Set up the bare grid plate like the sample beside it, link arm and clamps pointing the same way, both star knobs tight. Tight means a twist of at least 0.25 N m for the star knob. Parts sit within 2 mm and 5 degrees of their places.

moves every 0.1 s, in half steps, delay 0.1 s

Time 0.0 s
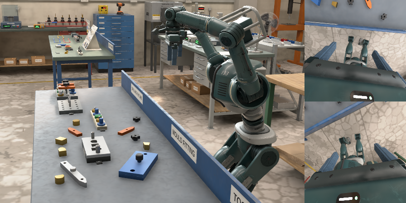C516 R534576759501600500488500599110e565541823 L524574693500600501487499599110e582537649

hold
R500496500 L500496500
R500484500e500484500 L500484500e500484500
R500468500e500466500 L500468500e500466500
R500454500e500456500 L500452500e500456500
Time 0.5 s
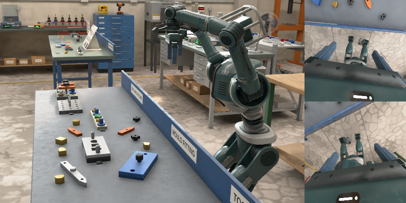C516 R534573759501600500488500599110e565540823 L523572693500600501487499599110e582536649

R500448500e501456497 L500448500e499456503
R500450500e501456497 L500450500e499458503
R500456500e500458500 L500458500e500458500
R500460500e500458500 L500460500e500458500
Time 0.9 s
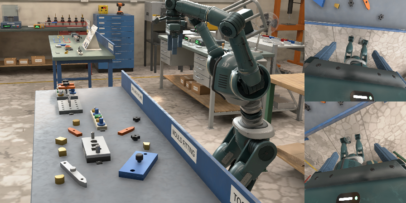C516 R534563759501600500488500599110e565531823 L524561693500600501487499599110e582527650

R500460500e500458500 L500460500e500458500
R500460500e500458500 L500460500e500458500
R500460500e498460501 L500462500e499458498
R500468500e498460504 L500468500e501458497
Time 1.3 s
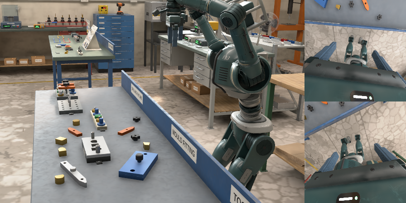C516 R534554759501600500488500599110e565522823 L524552693500600501487499599110e582518650

R500484500e501474504 L500482500e501472497
hold
hold
hold
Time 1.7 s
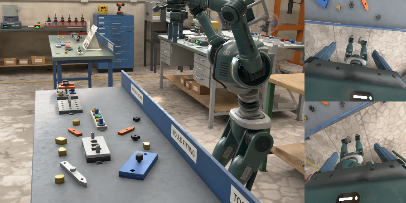C516 R534551759501600500488500599110e565516823 L524549693500600501487499599110e582512649

hold
hold
B501498502
B504495508
B507490515
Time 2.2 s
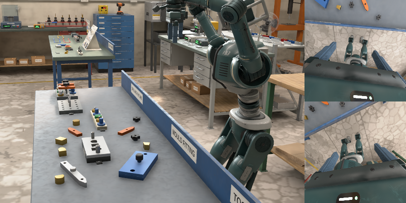C516 R534551759501600500488500599110e565517823 L524549693500600501487499599110e582512649

B511485523
B514480530
B517476536
B520473541
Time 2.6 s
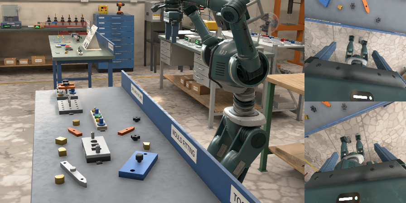C516 R526551758501600500481500598110e555516825 L521549692500600501479499598110e582512652

B523470546
B525468551
B526466553
B527464556
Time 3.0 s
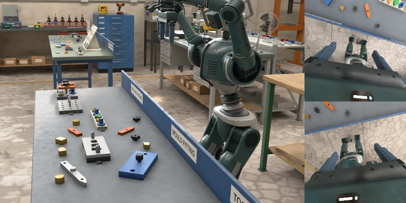C516 R512551757501600500467500595110e532516827 L516549690500600501466499594110e583512659

B528463557
B528463557
B528464556
B527465555
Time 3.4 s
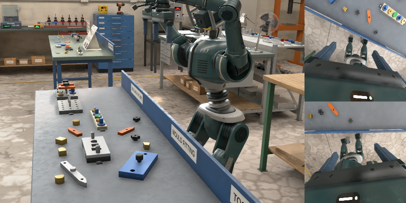C516 R496551752501600500452500588110e504516824 L511549687499600500451499587110e582512667

B526467552
B524469549
B521471545
B518474539
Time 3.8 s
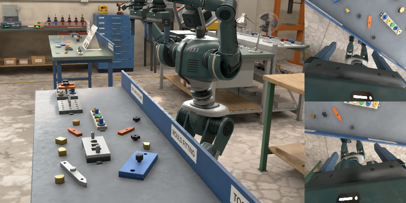C516 R482551745501600500439500579110e479516818 L507549683499600500438499579110e580512675

B516478533
B513483526
B509487520
B506492512
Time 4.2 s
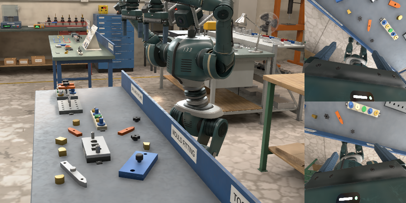C516 R474551740501600500432500574110e463516811 L504549681499600500431499573110e578512680

hold
hold
hold
hold
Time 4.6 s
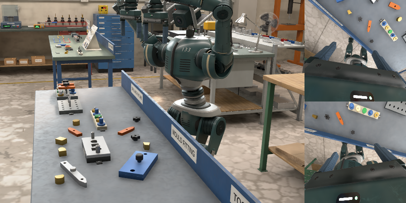C516 R473551739501600500431500573110e459517810 L504549680499600500430499572110e577512680

hold
hold
hold
hold
R488522501500506500460 L517514489e516514474
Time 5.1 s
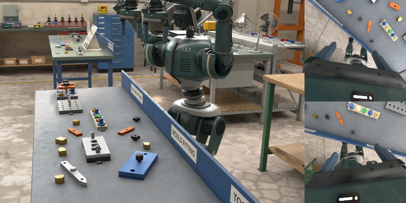C516 R473551739501600500431500573110e459517810 L504549680499600500430499572110e577512680

R474548498500514500460 L536530478e535524459
R463570496500524500460 L551544465e556526457
R456584496500532500460 L562552460e566536451
R453592498500538500464 L570558457e571548445
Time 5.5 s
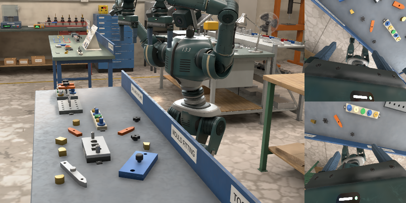C516 R468560739501600500439500579091e456519811 L510555676499600500430499572110e584516674

R450594498500542500500e461542507 L572560453e572552453
R450594498498544501500 L572562453e574552462
R450596498498546501500 L571560455e570566460
R452596496500548500500e467540498 L572560456e569572463
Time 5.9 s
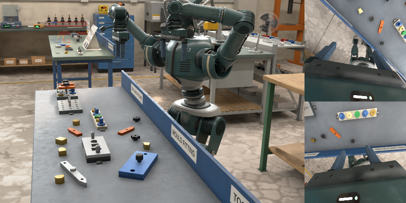C516 R458580738501600500465500594056e449526813 L525567667499600500430499571110e599526664

R452594496500548500500e462548497 L572560453e570570475
R449596496500548500500e462554497 L572562453e568566483
R450594498498548501500e465552495 L571560455e565578485
R450594498498548501500e468556495 L569558456e560586488
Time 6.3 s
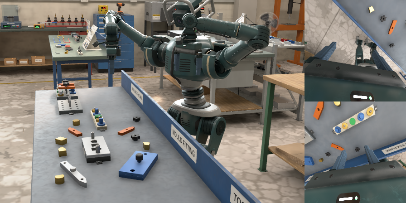C516 R448600738501600500499500600055e442536812 L541581657499600500430499571110e614542658

R450594498500546500500e471556493 L566556458
R449596496500542500500e472560490 L554546466
R452594496498538501500e476556490 L539532476
R459594496498532501500e479554487 L521516488
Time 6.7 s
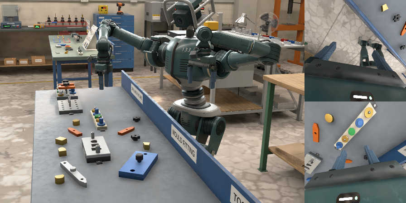C516 R437621737501600501532499595055e435548810 L554592649499600500430499571110e626558657

R470592499500524500500e481560489
R482578498500512500500
R490558500
R499530498498500501500
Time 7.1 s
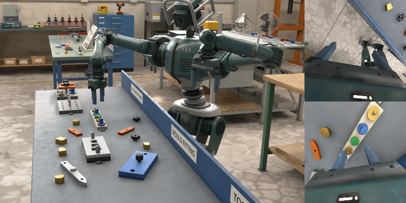C516 R431640737501600501549499587055e432560808 L557594648499600500430499571110e628561658

hold
hold
hold
hold
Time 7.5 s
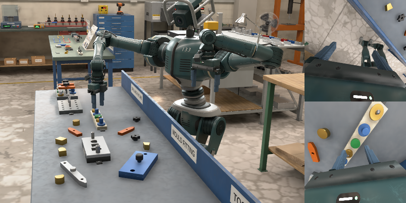C516 R431643737500600500549500587055e431561807 L557594648499600500430499571110e628561658

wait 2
R498518501
R498536501
R498552501
R500556500
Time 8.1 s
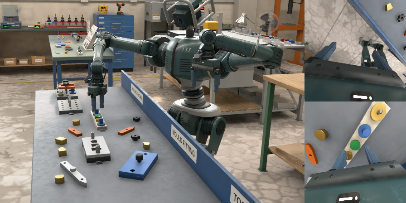C516 R430648737500600500549500587055e431563806 L557594648500600500430499571110e628561658

R500548500
R500536500e496528498
R500520500e497528502
Re499510506
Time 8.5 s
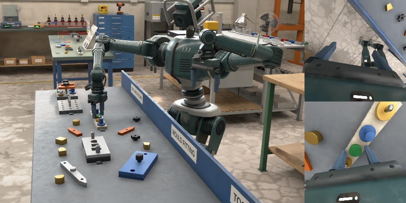C516 R430658737500600500548500587055e430568804 L557594648499600500430499571110e628561658

hold
hold
R500500500500500500471
hold
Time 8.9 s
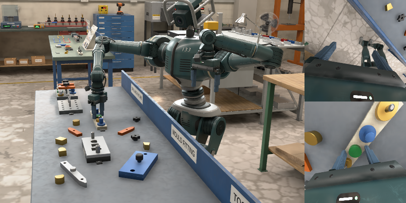C516 R430658737500600500549500587055e430570805 L557594648499600500430499571110e628561658

hold
hold
hold
hold
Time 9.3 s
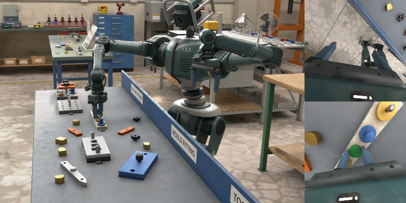C516 R430658737500600500549500587036e430570805 L557594648499600500430499571110e628561658

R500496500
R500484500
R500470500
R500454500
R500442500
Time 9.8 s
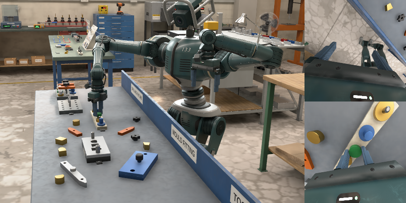C516 R430654738500600500549500587036e430568806 L557594648500600500430499571110e628561658

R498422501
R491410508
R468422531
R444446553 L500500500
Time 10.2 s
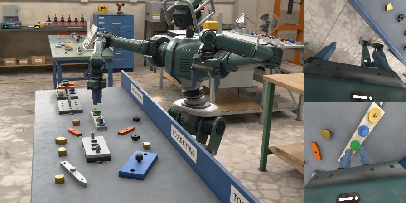C516 R429637739500600499549500587026e431563810 L557594648499600500430499571110e628561658

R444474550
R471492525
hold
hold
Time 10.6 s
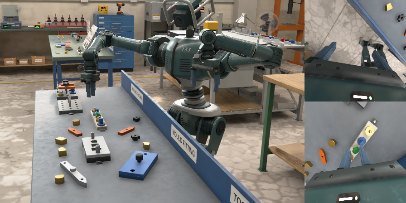C516 R420632746501600500549500587026e432563819 L557594648499600500430499571110e628561658

R500500500500500500500
R506506498501490502521
R520520491505464511500
R535534484506438520500
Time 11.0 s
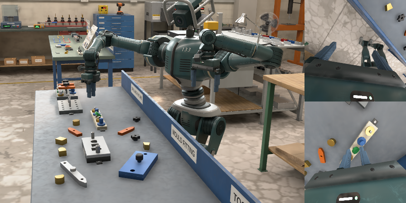C516 R421633746499600500544500590031e432563819 L557594648500600500430500571110e628561658

R541540479506418527500
R543542478503412529500e497498478
R542540476498422526500
R534530479498442518500
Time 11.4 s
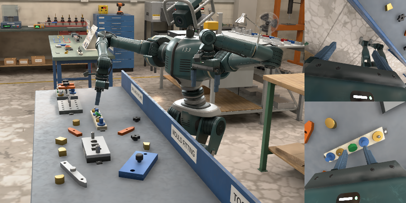C516 R430641742480598497486500599047e431563814 L557594648500600500430500571110e628561658

R519516489498472508500
hold
hold
R498500501500500500500
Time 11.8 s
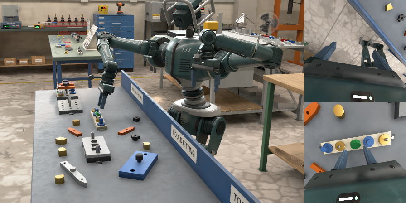C516 R433644740475597492468500595047e431564812 L557594648499600500430499571110e628561658

hold
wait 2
R496524501500494500500
R492546498500490500500
R492556498500492500500
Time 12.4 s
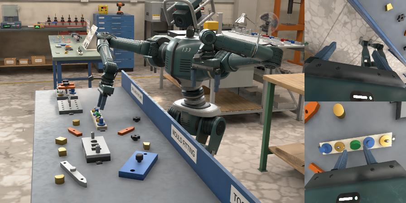C516 R433648740476597491465500594047e431565812 L557594648499600500430499571110e628561658

R493546497
R497528499
hold
hold
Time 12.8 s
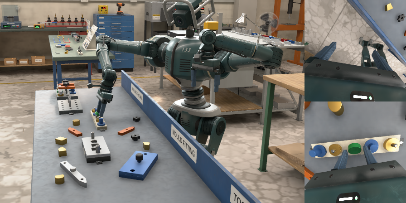C516 R432656739476597491463500593047e430569810 L557594648499600500430499571110e628561658

hold
R500500500500500500479
hold
hold
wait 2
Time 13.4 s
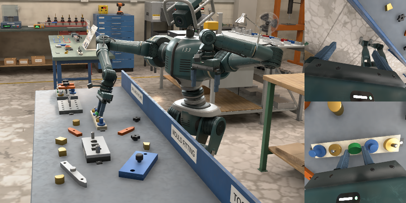C516 R432656740476597490463500593037e430569810 L557594648499600500430499571110e628561658

hold
R500492500
R500478500
R500462500
R500448500
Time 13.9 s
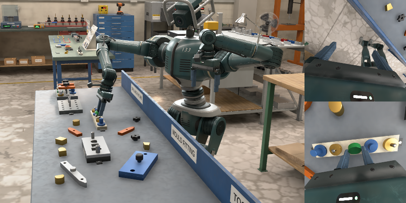C516 R432654739476597490463500593036e430568811 L557594648500600500430499571110e628561658

R497432502500502500500
R491418508501504497500e511462527
R475422524503514493500e511470538
R452442547504532485500e512488550
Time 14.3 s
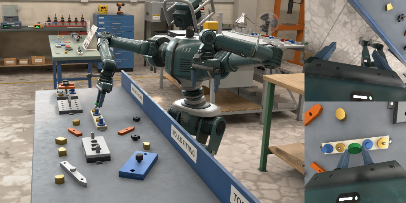C516 R431640740476597491464500593036e432563815 L557594648500600500430499571110e628561658

R432468563504548478500e511504553
R425486570504558473500
R426498569501564473500
R427500567497570471500
